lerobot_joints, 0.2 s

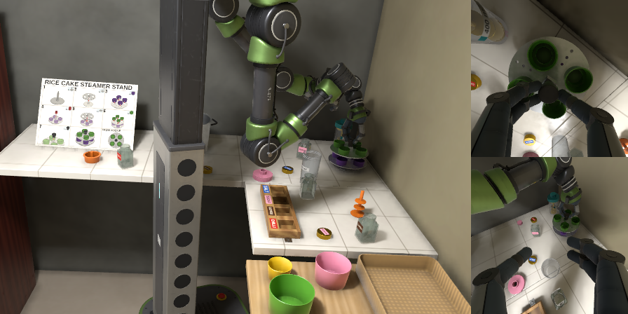R joints -6 -5 138 66 -108 69, 431 -20 1246, 54 55 -64, 72 -70 0, 54, tips 0 -36 145, 12 35 147, -12 35 146. L joints -4 39 51 38 -81 101, 701 112 1028, 0 2 -100, 18 -98 -2, 22, tips 0 20 145, 12 -20 146, -12 -19 146. Torso joints 817. Base. Camera -481 -1343 1708, 36 84 -41, 93 -36 8
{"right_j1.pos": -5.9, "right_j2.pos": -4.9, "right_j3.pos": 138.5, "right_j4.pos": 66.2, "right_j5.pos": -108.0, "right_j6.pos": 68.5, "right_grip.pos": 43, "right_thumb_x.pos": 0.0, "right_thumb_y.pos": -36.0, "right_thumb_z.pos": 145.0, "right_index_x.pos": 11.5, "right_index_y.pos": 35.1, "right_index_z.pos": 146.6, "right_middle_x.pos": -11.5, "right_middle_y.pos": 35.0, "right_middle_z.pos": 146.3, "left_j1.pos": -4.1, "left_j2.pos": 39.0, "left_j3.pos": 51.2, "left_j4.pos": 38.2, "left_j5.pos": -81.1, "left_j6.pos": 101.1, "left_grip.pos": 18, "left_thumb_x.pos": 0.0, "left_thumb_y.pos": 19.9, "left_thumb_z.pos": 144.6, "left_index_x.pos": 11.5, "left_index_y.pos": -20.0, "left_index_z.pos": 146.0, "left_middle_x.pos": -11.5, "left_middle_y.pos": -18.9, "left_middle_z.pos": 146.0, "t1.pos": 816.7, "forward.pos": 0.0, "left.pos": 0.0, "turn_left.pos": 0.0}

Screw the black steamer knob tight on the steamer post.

{"right_j1.pos": -5.9, "right_j2.pos": -4.8, "right_j3.pos": 138.4, "right_j4.pos": 66.2, "right_j5.pos": -108.0, "right_j6.pos": 68.5, "right_grip.pos": 43, "right_thumb_x.pos": 0.0, "right_thumb_y.pos": -36.3, "right_thumb_z.pos": 145.1, "right_index_x.pos": 11.5, "right_index_y.pos": 34.8, "right_index_z.pos": 146.6, "right_middle_x.pos": -11.5, "right_middle_y.pos": 34.7, "right_middle_z.pos": 146.3, "left_j1.pos": -3.8, "left_j2.pos": 48.0, "left_j3.pos": 34.7, "left_j4.pos": 38.7, "left_j5.pos": -91.7, "left_j6.pos": 76.3, "left_grip.pos": 6, "left_thumb_x.pos": 0.0, "left_thumb_y.pos": 7.1, "left_thumb_z.pos": 140.2, "left_index_x.pos": 11.5, "left_index_y.pos": -10.9, "left_index_z.pos": 143.4, "left_middle_x.pos": -11.5, "left_middle_y.pos": -10.6, "left_middle_z.pos": 143.4, "t1.pos": 816.7, "forward.pos": 0.0, "left.pos": 0.0, "turn_left.pos": 0.0}
